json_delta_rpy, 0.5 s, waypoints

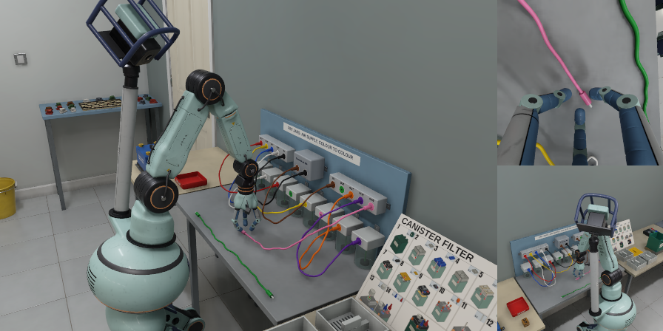R 311 17 40, 1 1 -100, -58 81 0, 32, tips 0 -23 147, 21 12 147, -21 12 147. Base. Camera -397 -1257 871, 46 81 -37, 87 -49 0

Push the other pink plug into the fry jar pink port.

{"arm": {"position": {"x": 3.2, "y": -1.0, "z": -12.8}, "grip": 0.19, "thumb": {"thumb_x": 0.0, "thumb_y": 0.6, "thumb_z": 0.0}, "index": {"index_x": -2.9, "index_y": -1.1, "index_z": -0.4}, "middle": {"middle_x": 2.1, "middle_y": -0.8, "middle_z": 0.1}}, "base": {"forward": 0.1, "left": -0.1, "turn_left": 0.0}}
